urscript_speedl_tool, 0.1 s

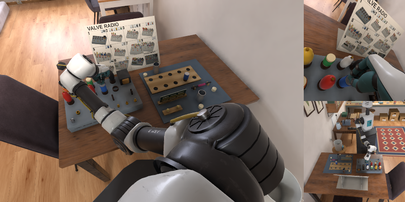R -246 564 526, 2 100 -1, 12 0 99, 0, tips 15 43 123, 23 49 125, 7 49 124, -10 43 56, -22 42 51. Base. Head -49 53. Camera 698, 2 81 59, 100 -2 0

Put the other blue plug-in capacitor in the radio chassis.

speedl(in_tool([-0.154, 0.070, -0.022, 0.01, 0.00, 0.30]), a=5)
rq_move(238)
set_thumb([-0.010, -0.180, 0.040])
set_index([0.020, 0.147, 0.025])
set_middle([0.000, 0.137, 0.026])
set_ring([0.000, -0.010, 0.036])
set_little([0.005, -0.010, 0.026])
set_base([0.000, 0.000, 0.00])
set_head([0.00, 0.00])
